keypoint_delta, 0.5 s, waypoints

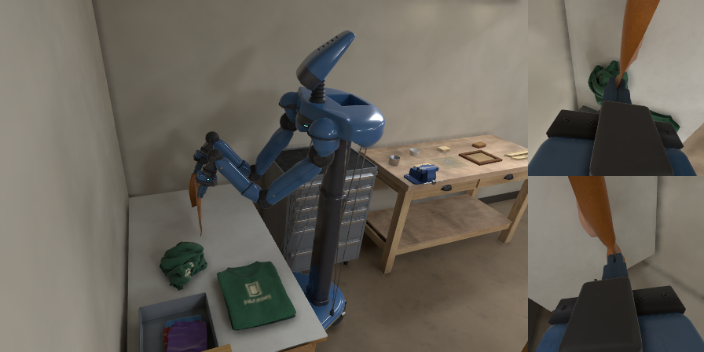R -357 907 1701, -43 90 -9, -87 -44 -23, 2. L -293 908 1460, -36 93 -6, 90 36 25, 6. Base. Camera 1206, 1 48 88, 100 -3 0

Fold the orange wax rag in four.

R500500500504502502496498500 L500500500495499500503502502 B500500500
